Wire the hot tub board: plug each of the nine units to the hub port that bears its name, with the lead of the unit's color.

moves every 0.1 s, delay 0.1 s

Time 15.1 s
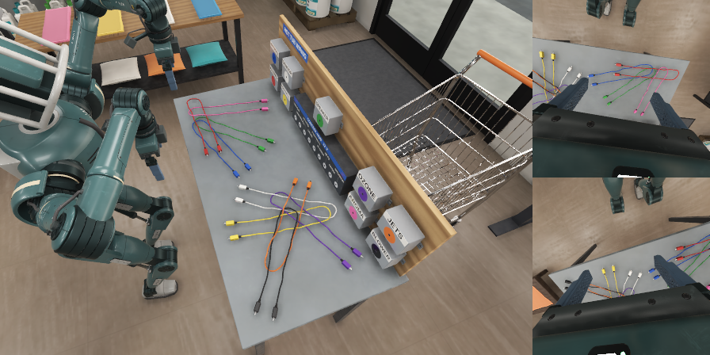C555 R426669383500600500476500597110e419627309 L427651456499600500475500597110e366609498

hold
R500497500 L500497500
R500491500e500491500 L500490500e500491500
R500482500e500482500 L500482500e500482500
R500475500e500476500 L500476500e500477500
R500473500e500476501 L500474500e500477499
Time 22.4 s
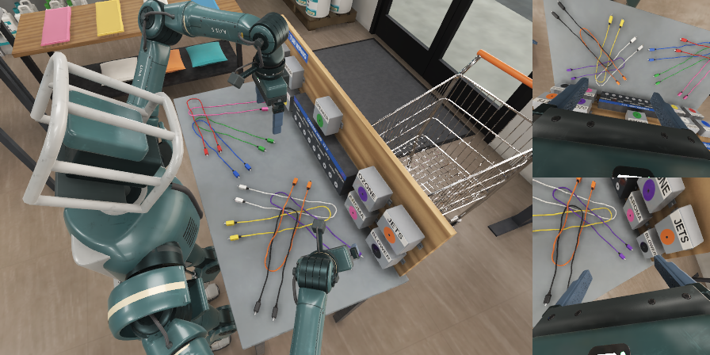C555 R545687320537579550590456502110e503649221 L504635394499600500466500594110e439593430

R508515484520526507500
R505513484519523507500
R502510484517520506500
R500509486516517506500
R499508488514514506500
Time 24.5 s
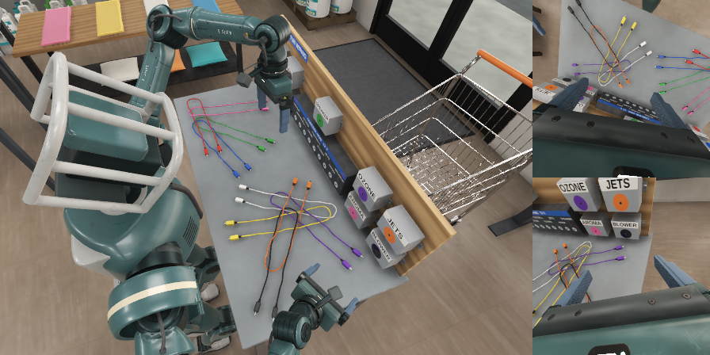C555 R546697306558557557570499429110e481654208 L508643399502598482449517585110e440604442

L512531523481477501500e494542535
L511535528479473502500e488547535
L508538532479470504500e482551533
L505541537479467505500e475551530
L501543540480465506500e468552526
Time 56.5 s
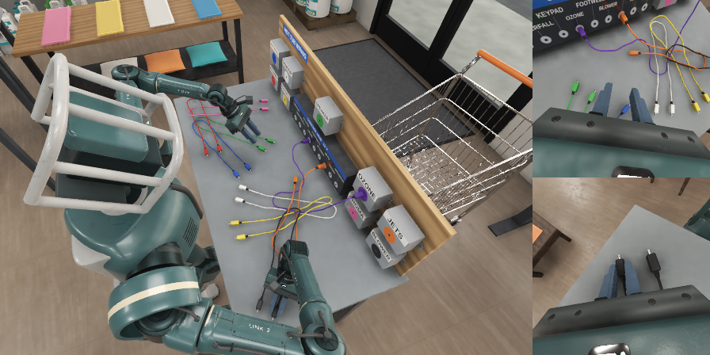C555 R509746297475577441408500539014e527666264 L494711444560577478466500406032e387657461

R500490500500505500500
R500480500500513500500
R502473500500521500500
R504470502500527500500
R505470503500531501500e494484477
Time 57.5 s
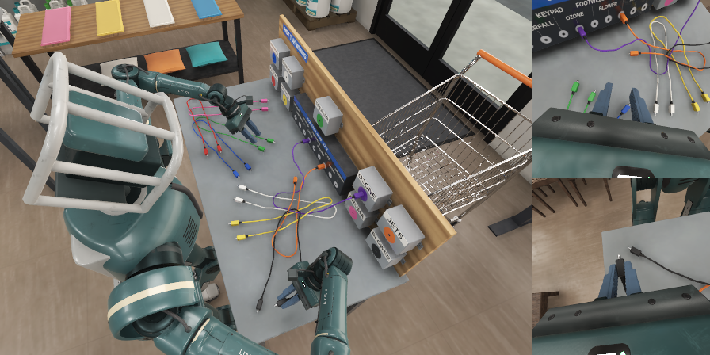C555 R514722300439577482471500596014e521656245 L494711444560577478466500406032e387656461

R519480512500534501500
R521484513500533500500e492493485
R522487514500533500500e493494486
R523491515500534500500e492497487
R525493516501534500500e492500486
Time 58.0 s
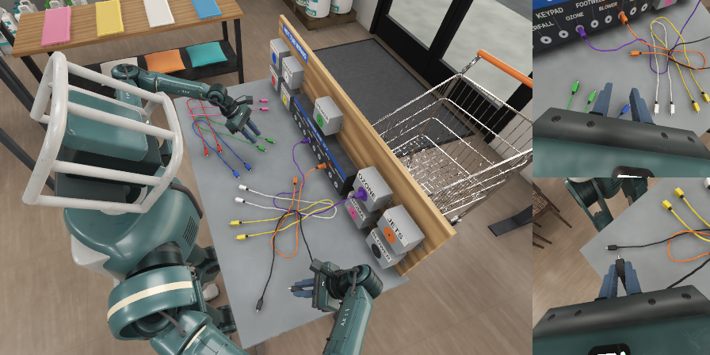C555 R525714307439577520531500595014e517654237 L494711444560577478466500406032e387656461

R526495516501534500500e492500487
R526498516500533500500e492500489
R526501515500533500500e493500489
R526502515500533500500e493500490
R526503515500534500500e493500490
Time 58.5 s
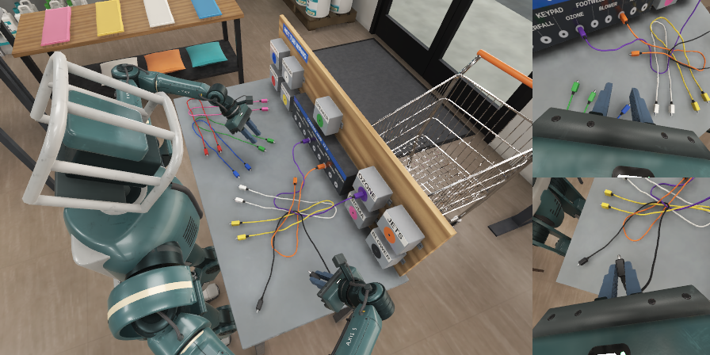C555 R539713316461576551579500561014e513654232 L494711444560577478466500406032e387656461

R526505515500534500500e494500492
R526507515500534500500e495499494
R525507515500533500500e497497498
R526507514500534500500e500496500
R526508514500534500500e503493504
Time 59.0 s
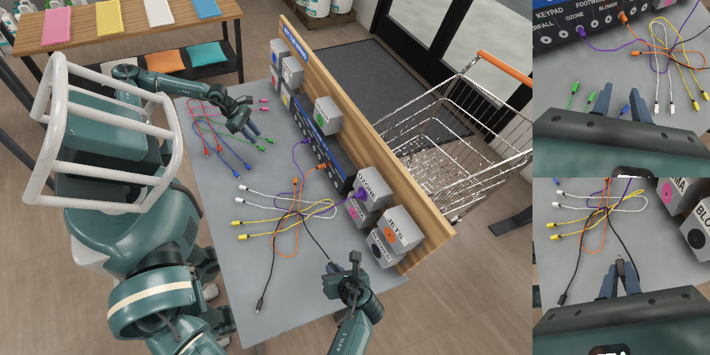C555 R552717323497577564600500505014e511653230 L494711444560577478466500406032e387656461

R524509513500532500500e507490509
R521509511500529500500e510488514
R520509510500527500500e511489516
R519509509500526500500e510500514
R519508509500526500500e510512514
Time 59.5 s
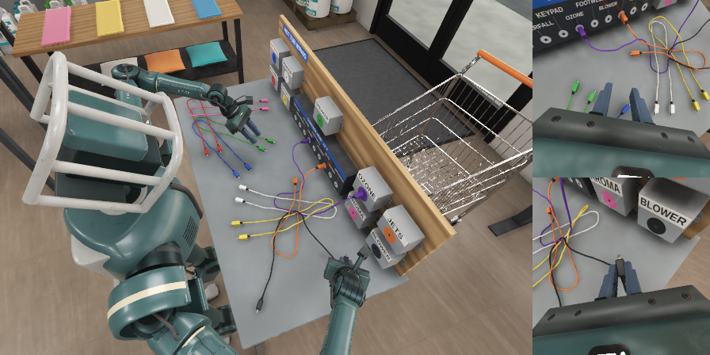C555 R562721329526577559592500460014e515648235 L494711444560577478466500406032e387656461

R522510509500529500500e511520515
R525511510500533500500e514521523 Le500502500
R526512511501534500500e515521529
R526513511501533499500e515519533
R525515510500529499500e514517536
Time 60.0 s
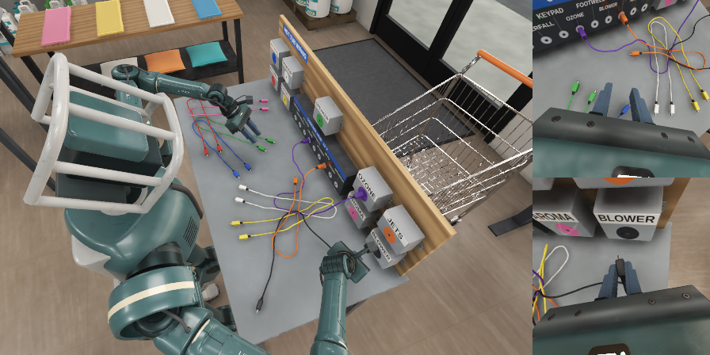C555 R575727335554577535553500415014e523659249 L494710444560577478466500406032e387656461

R523515509500522500500e511513533
R518511507500513500500
R512508504500505500500
R506504502
hold
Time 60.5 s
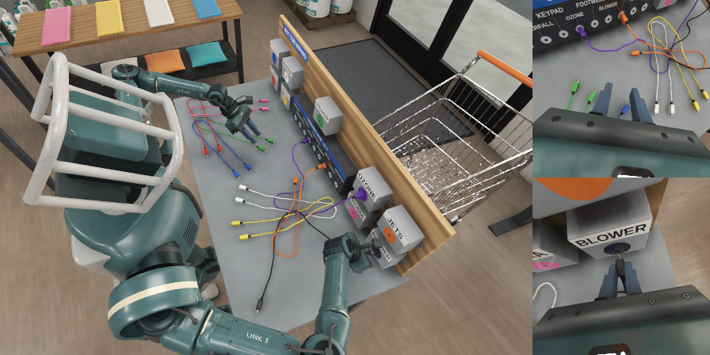C555 R584733338560577522534500406014e527663260 L494711444560577478466500406032e387656461

R500500500500500500500
hold
R500500500
R501501501500500501500
R503502502500500502500
R504501503
R505500503
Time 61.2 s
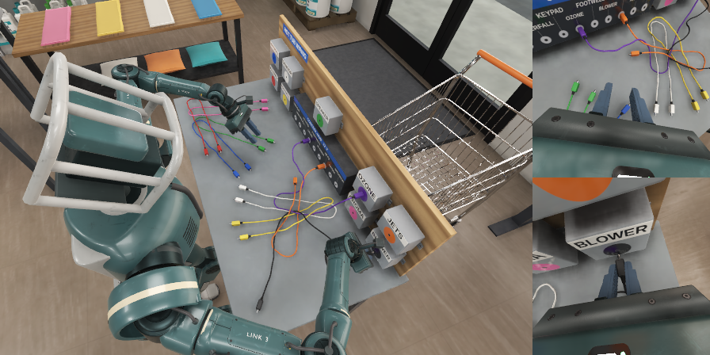C555 R584733338559577522534500406014e527663261 L494711444560577478466500406032e387656461

R506500503
R507500502
R507501502
R508501503
R509501503
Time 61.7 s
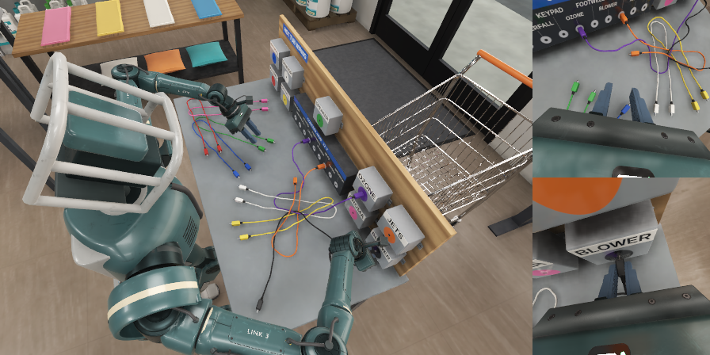C555 R587733339559578522534501406014e527664263 L494711444560577478466500406032e387656461

R510502504
R510502503
hold
hold
R503501501
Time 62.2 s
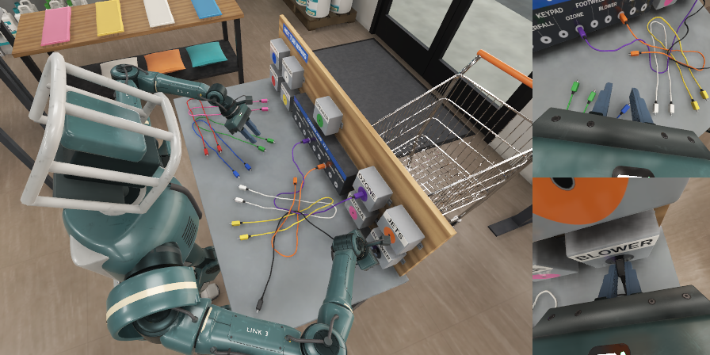C555 R588733340559578522534500406014e528664264 L494710444560577478466500406032e387656461

R501500500500500500512
R500500500
hold
hold
R499499499500500499504
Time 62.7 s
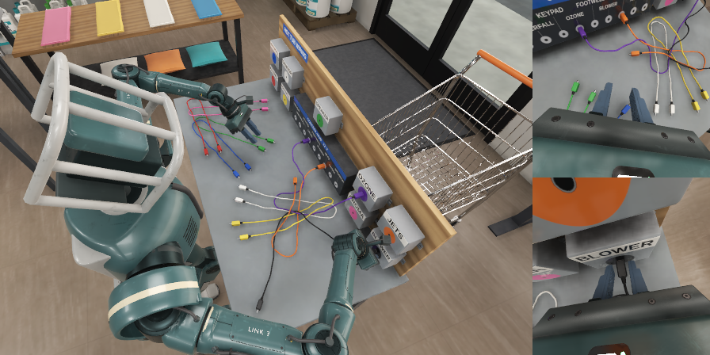C555 R588733340559578522534500406026e528664264 L494711444560577478466500406032e387656461

R496495498
R490489498500499500500
R478478499500496500500
R465471502500493500500e496483480
R455468511500490500500e497482485
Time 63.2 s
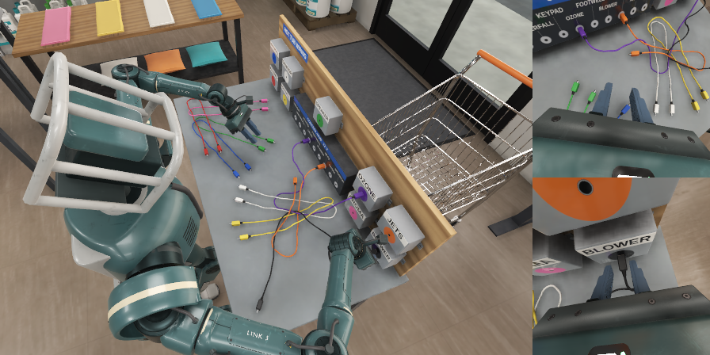C555 R582727339558578524538500407030e526660258 L494711444560577478466500406032e387656461

R449471521500486500500e499483494
R448477533500484500500
R450483541500484500500
R452490549500484500500e508496529
R455495552500484500500e508497536
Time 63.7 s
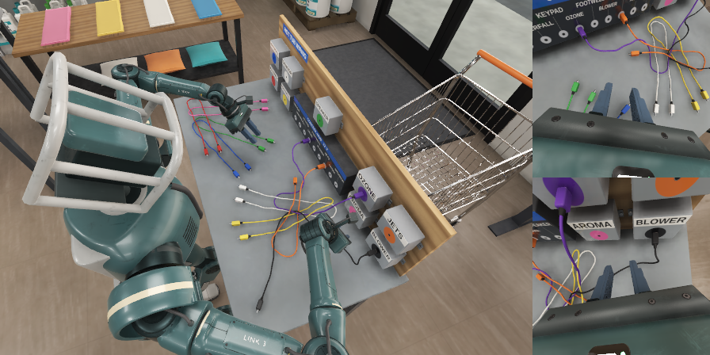C555 R557715354551577538559500419030e528654262 L494711444560577478466500406032e387656461

R459500555500484500500e507500541
R462504557500484500500e505504545
R466510557501484500500e502509547 Le500499500
R467515558501484500500e498513549
R472522557501484500500e495514547
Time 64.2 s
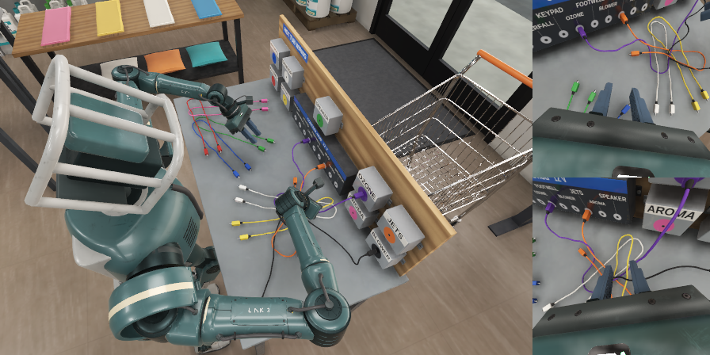C555 R537717383538577551580500440030e530657286 L494711444560577478466500406032e387656461

R478530553500484500500
R485534546501486499500
R490535537501488500500
R496528523501492500500
R500518512500496500500
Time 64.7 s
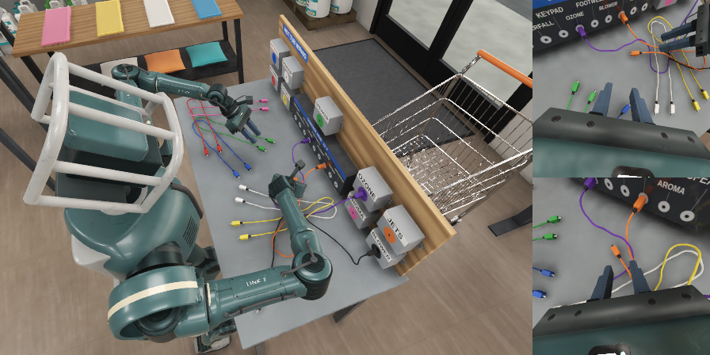C555 R528732407525577559592500461030e525667305 L494711444560577478466500406032e387656461

R501509503500498499500
hold
R501500499
R501500500
R501501501
